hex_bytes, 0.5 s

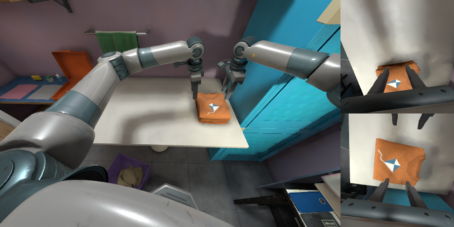R 329 446 526, 8 99 7, 0 -7 100, 59. L 143 445 528, 16 98 7, 0 -7 100, 59. Base. Head 18 50. Camera 602, 0 77 64, 100 0 0

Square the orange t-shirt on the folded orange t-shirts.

84075476D80481E80282086175575E80581E801824800800800800800
